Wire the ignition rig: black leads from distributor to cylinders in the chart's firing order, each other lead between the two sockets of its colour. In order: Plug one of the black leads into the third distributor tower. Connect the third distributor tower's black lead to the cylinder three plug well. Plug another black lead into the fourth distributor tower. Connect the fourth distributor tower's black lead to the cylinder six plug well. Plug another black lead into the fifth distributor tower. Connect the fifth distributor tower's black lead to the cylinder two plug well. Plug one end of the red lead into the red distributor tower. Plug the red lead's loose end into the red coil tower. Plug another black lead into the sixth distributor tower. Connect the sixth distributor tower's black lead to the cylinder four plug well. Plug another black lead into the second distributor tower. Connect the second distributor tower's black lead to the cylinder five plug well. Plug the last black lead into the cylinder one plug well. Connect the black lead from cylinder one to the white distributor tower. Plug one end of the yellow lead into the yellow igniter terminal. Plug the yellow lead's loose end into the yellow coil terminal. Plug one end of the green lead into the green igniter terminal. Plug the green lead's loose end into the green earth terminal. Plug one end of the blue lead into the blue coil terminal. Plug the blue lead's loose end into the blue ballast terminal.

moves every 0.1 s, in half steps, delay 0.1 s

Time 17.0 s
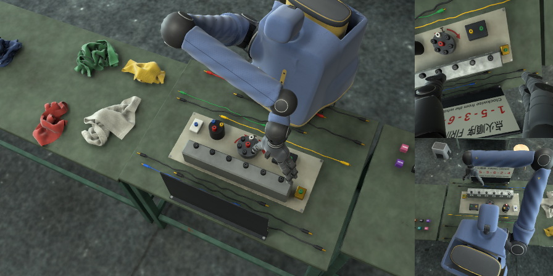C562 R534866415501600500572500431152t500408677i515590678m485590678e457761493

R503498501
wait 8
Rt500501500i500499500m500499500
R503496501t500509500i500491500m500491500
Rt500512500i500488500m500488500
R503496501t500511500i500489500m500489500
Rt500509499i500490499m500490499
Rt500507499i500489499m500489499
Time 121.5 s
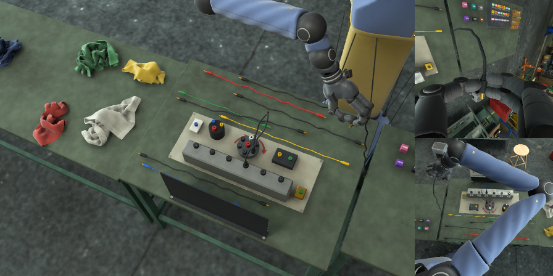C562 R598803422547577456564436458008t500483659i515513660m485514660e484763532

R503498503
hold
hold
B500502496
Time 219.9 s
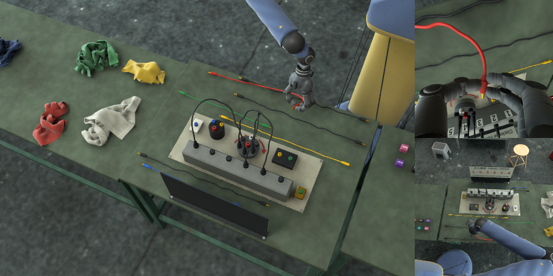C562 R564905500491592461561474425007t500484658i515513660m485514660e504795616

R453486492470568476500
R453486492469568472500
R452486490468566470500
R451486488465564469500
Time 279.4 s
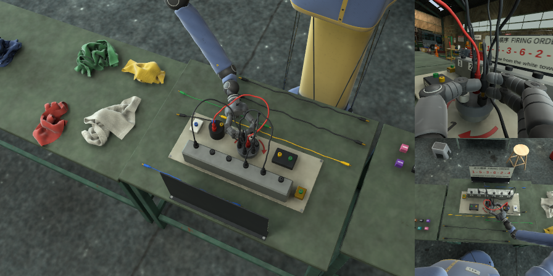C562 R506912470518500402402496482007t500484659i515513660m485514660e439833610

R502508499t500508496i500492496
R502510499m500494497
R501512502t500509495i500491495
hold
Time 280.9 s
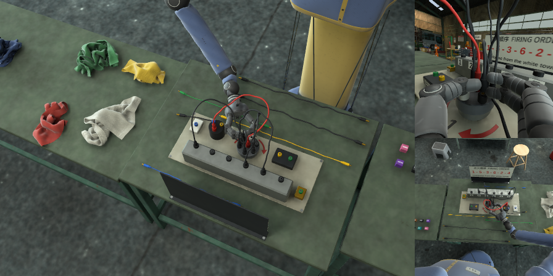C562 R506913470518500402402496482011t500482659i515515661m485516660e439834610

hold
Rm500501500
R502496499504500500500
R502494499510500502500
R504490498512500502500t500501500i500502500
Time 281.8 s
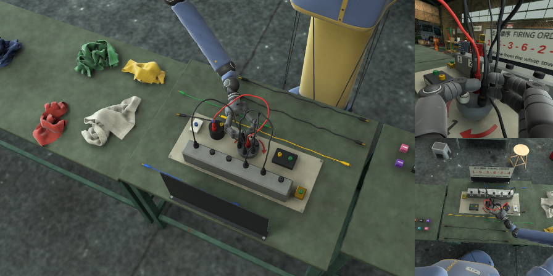C562 R506911469518513402402496481010t500483658i515514660m485516660e435826611

R504494498503500501500
R503496501t500505498m500496498
Rt500506497m500495498
Rt500511494i500491496m500490496
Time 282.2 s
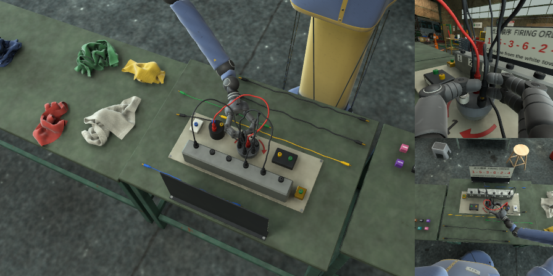C562 R506910469518514403402496481008t500484658i515513659m485515659e435825611

Rt500517489i500486492m500485492
Rt500517489i500485492m500485492
Rt500517490m500485492
hold
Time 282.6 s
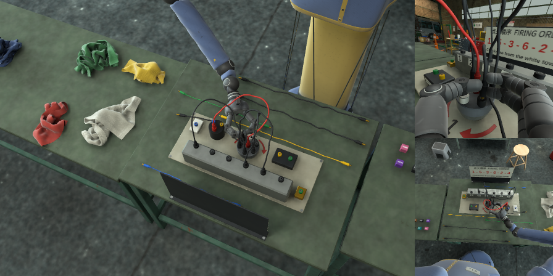C562 R506910469518514403402496481005t500486657i515512659m485514659e435825611

hold
R503506501i500485492
R502516499
R501524502e504508490
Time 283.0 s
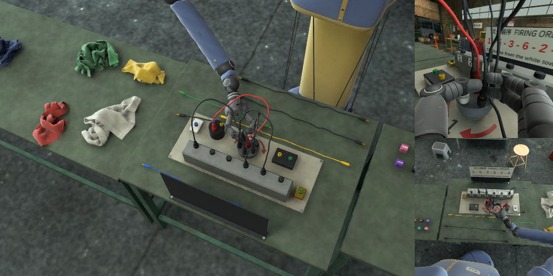C562 R506911469518513403402495481005t500486657i515512659m485514659e435826611

R501530502
R503534501
R501530502
R501530502
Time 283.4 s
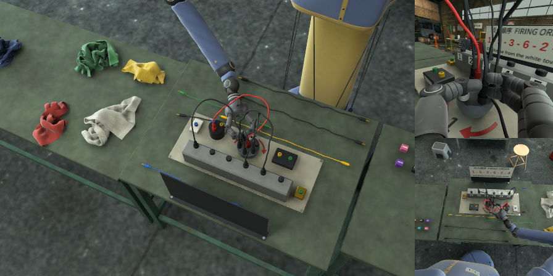C562 R506913469518513402402495481005t500486657i515512659m485514659e436827610

R501528502
R501516502
R501504502
R501504502
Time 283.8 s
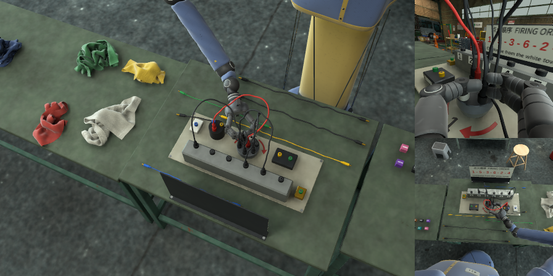C562 R506913469518514403402495481005t500486657i515512659m485514659e436827610

R501504502
hold
hold
R500500500
R500496500
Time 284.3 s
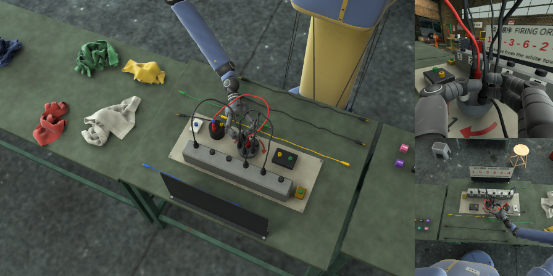C562 R506913469518514403402495481005t500486657i515512659m485514659e436827611

hold
hold
R503504501
R502508499t500517490m500485492
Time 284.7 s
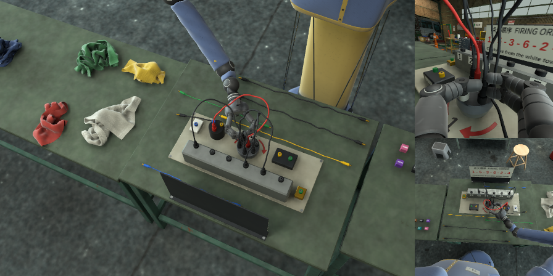C562 R506913469518514403402496481005t500486657i515512659m485514660e436827611

R500506500t500512493i500490494m500489494
R501502502t500502498i500500498m500498498
Rt500495501i500506500m500504500
Rt500494502i500507501m500505501
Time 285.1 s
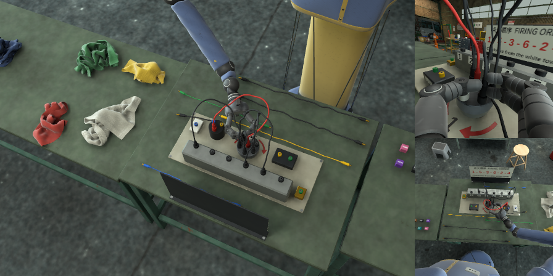C562 R506913469518514403402496481008t500484657i515514659m485516659e436827611

R499498509t500494502i500506501
R499490518t500495502i500503501e494488511
R499486529t500499500m500501500e493484518
R499486533e493486525
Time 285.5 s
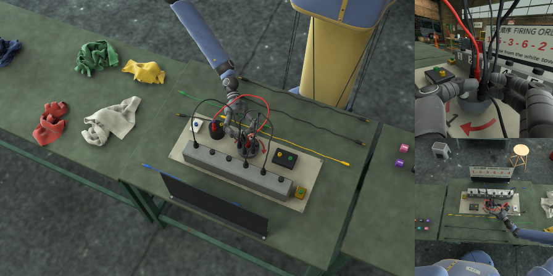C562 R505912472518514403402496481019t500478659i515519660m485519660e435825613

R499492522
Rt500501500
hold
hold
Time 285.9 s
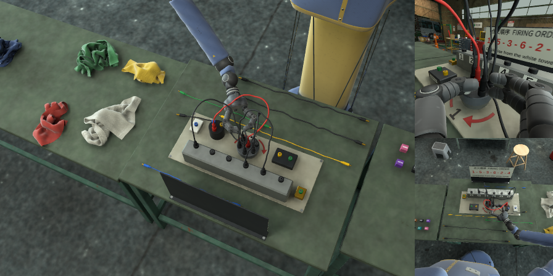C562 R504911475518514403402495481018t500479659i515519660m485519660e434824615

R501494523
R500490550500500504500
R494488574499498507500
R490486589499498509500e489468566
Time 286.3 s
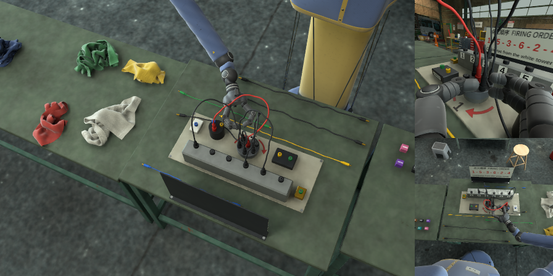C562 R503910485518514403402493481018t500479659i515519660m485519660e433821624

R468486598508498518500e481436582
R446484597514494529500e479410598
R425486590523490538500e483392609
R411488583530488544500e491384612
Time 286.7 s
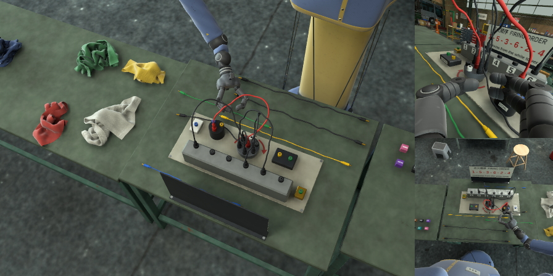C562 R492908506517528406406475476018t500479659i515519660m485519660e429804644

R406488570532486545500e500388608
R403492563537484545500e513408607
R403494554538480545500e518428594
R407494546539478542500
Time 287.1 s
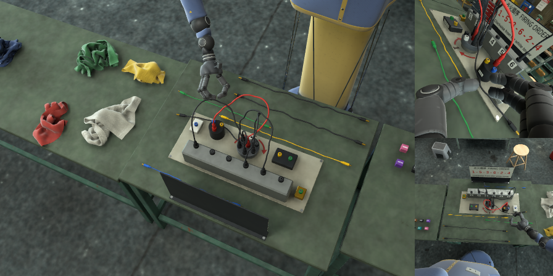C562 R471907521513556418422454457018t500479659i515519660m485520660e431784666

R409496536541478539500
R411500527543476536500
R416502512547474534500
R425504497548476532500
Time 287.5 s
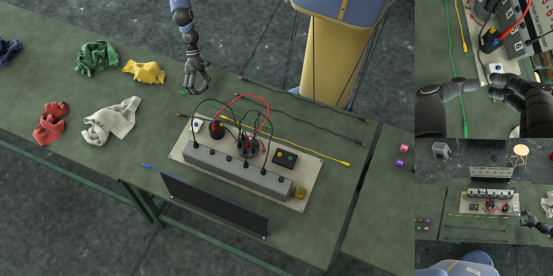C562 R451909528507580441446453430018t500479659i515519660m485520660e431778669

R440510476548480527500
R452514458549482523500e466522358
R462518447547486519500e472538347
R474526444544488516500e482552340
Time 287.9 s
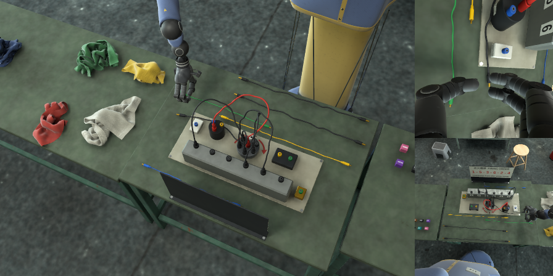C562 R440913521500596471463473411018t500479659i515519660m485520660e425782643

R480530443541490515500e493558340
R487550453533492512500
R492566466525494509500
R497560484516498506500
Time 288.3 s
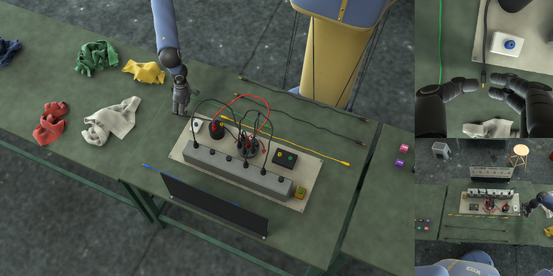C562 R436925512494600495471493405018t500479659i515519660m485520660e425792614

R500544496
R502520499
R503504501
hold
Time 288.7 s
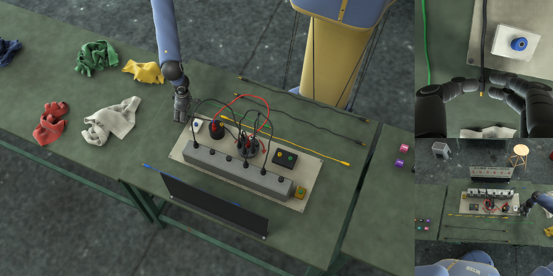C562 R436931512492600497471495404018t500479659i515519660m485520660e426796609

hold
R504498498
R503502501501498502500
R501504502
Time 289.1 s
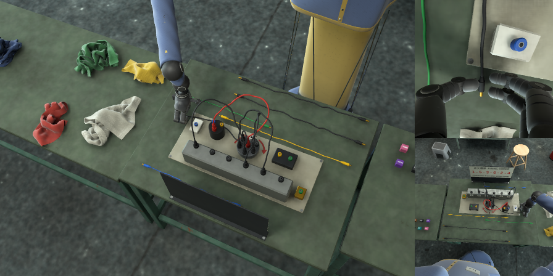C562 R436932511492600497471495404018t500479659i515519660m485520660e426796609

R500504504
R500504504498498501500
R499504503
R496504502
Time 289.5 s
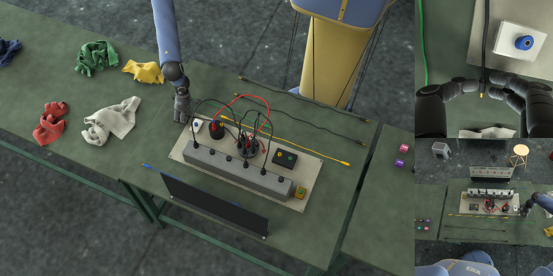C562 R435933512491600497473495404018t500479659i515519660m485520660e426797610

R496504502
R498504501
R496504502
R496506502
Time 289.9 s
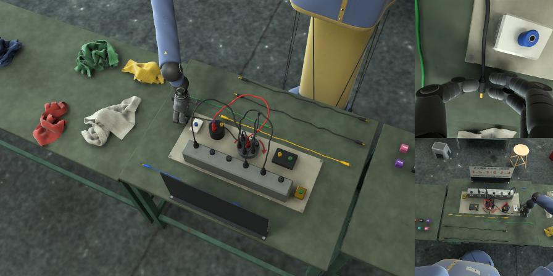C562 R433935512492600497473494404018t500479659i515519660m485520660e426797610

R497506503
R497504503e500500496
R494504502
R504496500
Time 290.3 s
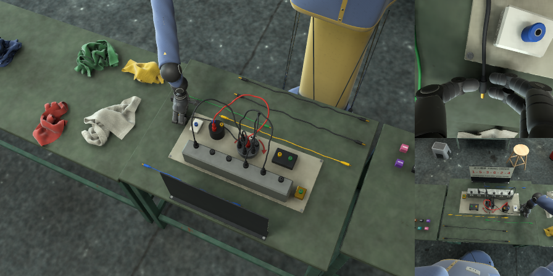C562 R432936513492600497473495404017t500480658i515519659m485520660e426797609

Ri500500501
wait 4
R502498499
R502500499
hold
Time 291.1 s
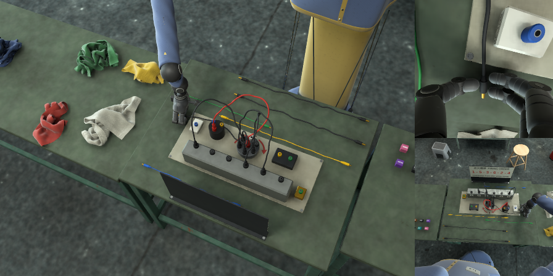C562 R433936512492600497473495404017t500480658i515519660m485520660e426797609

hold
R503498501t500504500i500495500m500495500
hold
R503496501t500504500i500495500m500495500
R503496501t500499500i500495500m500500499
Rt500500499i500499499m500498499
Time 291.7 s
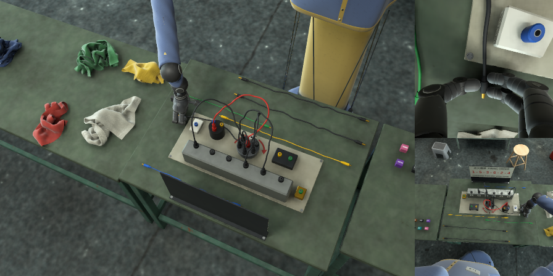C562 R433936513492600497473495404010t500482659i515515660m485516661e426797609

Rt500504497i500497498m500495497
Rt500508496i500496497m500493497
Rt500506497i500497498m500496498
Ri500496498m500496498
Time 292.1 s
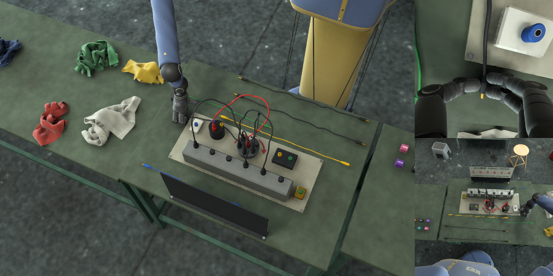C562 R433936513492600497473494404008t500483658i515514659m485515659e426797609

Rt500505498m500495498
hold
Ri500495498
R503484501
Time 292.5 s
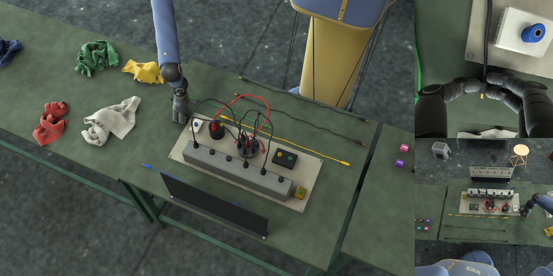C562 R433936513492600497473494404008t500483658i515514660m485515660e426797609

R503464501
R504442500500502500500
R506420499498504496500
R511400500494508492500t500506497
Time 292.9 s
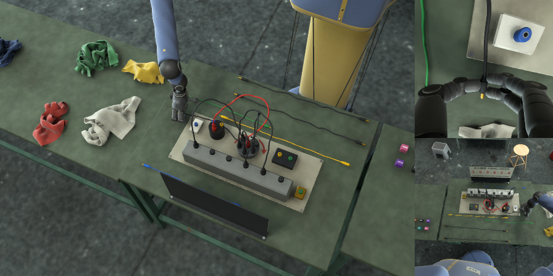C562 R433927512492600496472494404008t500483658i515513660m485514660e425793613

R516386497486518482500t500507497i500494498m500494498
R524380496480524474500t500508496i500494497m500493497
R531378491477528466500t500509496i500493497m500492497e498462583
R537384475475530461500e502468575
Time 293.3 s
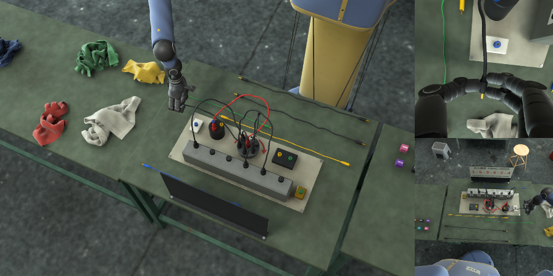C562 R437903511505599484457488410008t500484658i515513660m485514660e424784630

R542400456473526457500e505488563
R546426439470520456500e505504543
R549454425466514456500e505516526
R549476421464508457500e506526519
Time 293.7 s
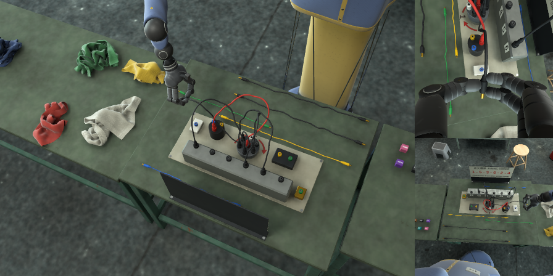C562 R447883500529588462438487422007t500484658i515513660m485514660e425783639

R548490423462508457500
R548500430462508457500
R548506434462506457500
R548510434461506458500
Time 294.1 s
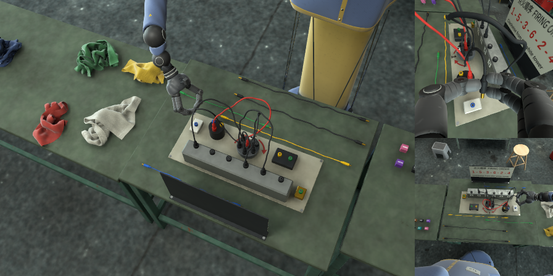C562 R457881483550563441430489429007t500484658i515513660m485514660e426793639

R547514432461506460500
R552516428463504459500e520596461
R557518424462504457500e528610449
R564524421467504464500e534616438
